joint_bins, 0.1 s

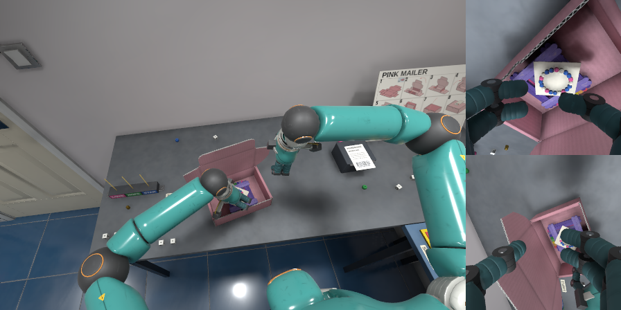R joints 98 54 -60 109 86 -100 -83, 471 -123 286, 28 -6 -96, -88 37 -28, 36, tips 0 -27 146, 12 26 146, -12 26 146. L joints 81 42 -68 99 78 -74 -64, 475 20 104, 13 -24 -96, 74 67 -7, 27, tips 0 23 129, 12 -22 131, -12 -22 130. Torso joints 478. Base. Camera 166 102 848, 54 -16 -83, -35 -93 -5

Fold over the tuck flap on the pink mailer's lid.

133 117 126 114 124 129 112 71 128 128 128 128 128 128 128 128 128 122 136 130 136 130 136 103 56 128 128 128 128 128 128 128 128 128 128 128 128 128
